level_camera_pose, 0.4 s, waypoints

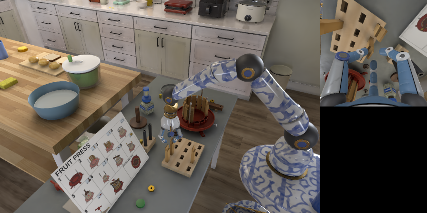R 39 798 784, -1 100 -1, -88 0 47, 31, tips 0 -24 146, 20 12 147, -20 12 146. Base. Camera 1703, -1 61 79, 100 1 0
R510700446499600499412500547031t500500500i500500500m500500500 B500500500

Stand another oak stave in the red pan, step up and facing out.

R510701446500600500411500546026t500503500i496497500m503498500
